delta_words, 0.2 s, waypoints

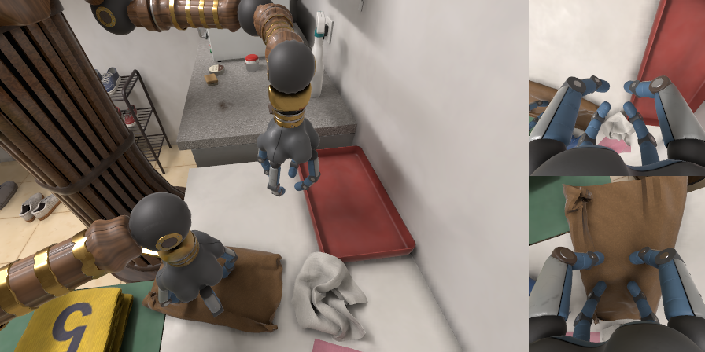R -164 575 197, -1 100 3, 83 -1 56, 69, tips 0 -44 179, 44 0 179, 0 44 179, -44 0 179. L 33 462 408, 0 100 -1, 50 1 87, 43, tips 0 31 179, 32 0 179, 0 -31 179, -32 0 179. Base. Camera 1419, -4 74 68, 100 5 0

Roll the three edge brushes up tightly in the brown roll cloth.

R down 3 open 1t500500500i501500500m500501500r500500500 L right 0 open 1t500500500i500500501m500500500r500500500 B500500500
